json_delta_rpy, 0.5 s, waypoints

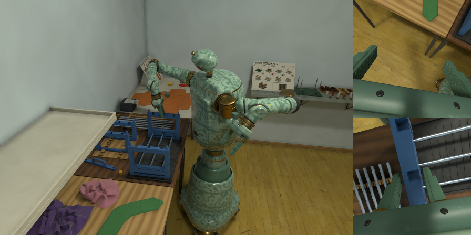R 335 -152 200, -27 14 -95, 48 88 -1, 36. L 243 526 343, 63 0 -78, -18 -97 -15, 110. Base. Camera 815 1396 1004, -31 -83 -46, -94 34 2

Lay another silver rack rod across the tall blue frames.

{"right": {"position": {"x": 14.0, "y": -44.8, "z": 61.7}, "rotation": {"roll": 0.4, "pitch": -0.3, "yaw": -0.1}}, "left": {"position": {"x": 0.1, "y": 0.3, "z": -0.1}, "rotation": {"roll": -0.2, "pitch": 0.2, "yaw": -0.4}}}
